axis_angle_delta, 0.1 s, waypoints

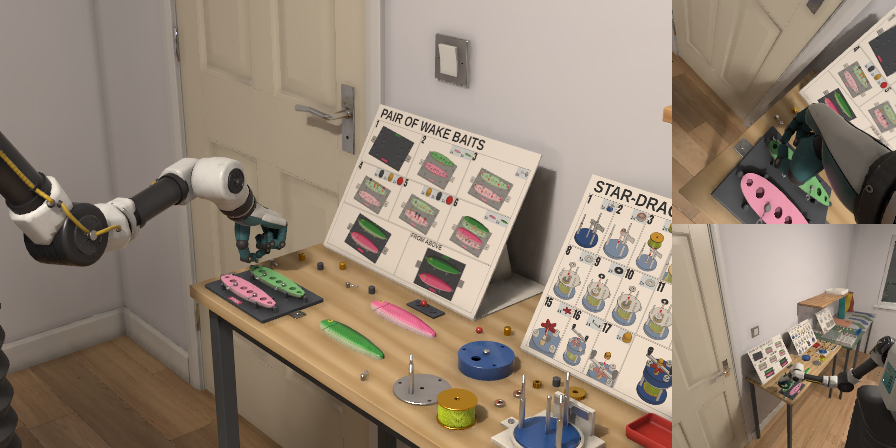R 582 -325 35, 0 0 -100, 98 -18 0, 0, tips 18 36 106, 19 54 108, 6 44 68, -10 41 60, -21 40 55. Base. Camera -961 -1260 837, 83 41 -38, 44 -90 -2

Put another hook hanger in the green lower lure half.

position: 0.1 0.1 -0.5; rotation: 0.09 -0.18 0.98 1.6; gripper: 0.0; thumb: 0.0 0.3 -0.1; index: 0.0 -0.2 -0.1; middle: 0.0 0.0 0.1; ring: 0.0 0.0 0.0; little: 0.0 0.0 0.0
base: 0.0 0.1 -0.1
